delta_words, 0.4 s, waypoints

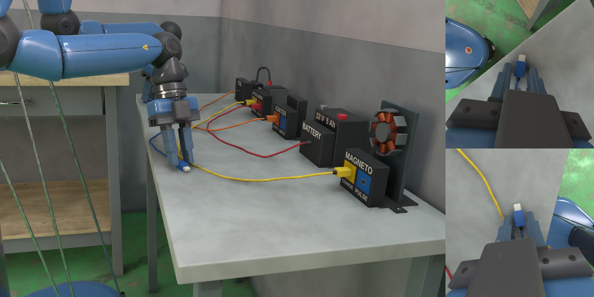R -73 303 804, 19 93 -30, -84 0 -55, 24. L -227 300 1361, -31 93 19, 55 1 84, 30. Base. Camera 1162, 1 33 95, 100 -4 0

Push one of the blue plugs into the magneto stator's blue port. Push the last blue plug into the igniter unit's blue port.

R right 1 down 4 near 1 tipaway 0 close 24 L left 3 down 6 away 1 tipaway 0 close 30 B500500500
